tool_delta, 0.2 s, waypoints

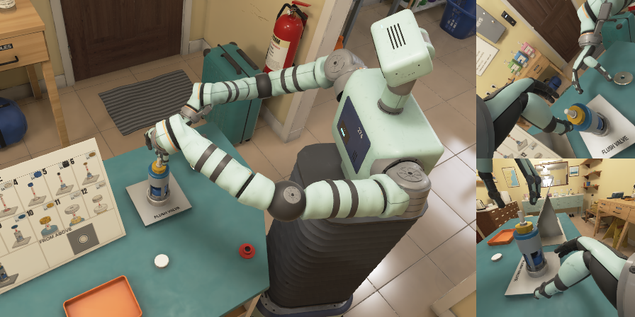R -43 992 826, 14 65 -75, -99 2 -16, 74, tips 12 -4 105, 18 83 106, 3 82 105. L -79 884 735, 0 100 0, 56 0 -83, 50, tips 12 -8 105, 18 -71 106, 3 -71 105. Base. Camera 1105, 11 76 64, 99 -15 0

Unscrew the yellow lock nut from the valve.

R511515500501517499499m500500500 L500500500500500500501t500500500i500500500m500500500 B500500500
